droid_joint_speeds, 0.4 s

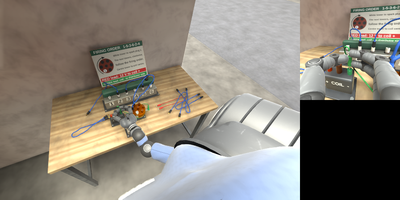R joints -13 24 -29 113 37 -11 105, 694 -234 129, 100 -6 -6, -7 -100 -6, 3, tips 0 -15 159, 15 6 161, -15 14 161. Torso joints 938. Base. Head -38 50. Camera 113 -54 899, 51 -40 -77, -62 -78 0

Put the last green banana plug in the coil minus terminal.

[0.01, 0.00, 0.00, -0.03, -0.01, 0.01, 0.01, 1.00, 0.000, 0.000, 0.000, 0.000, 0.000, 0.000, 0.000, 0.000, 0.000, 0.000, 0.000, 0.000, 0.000, 0.00, 0.00]
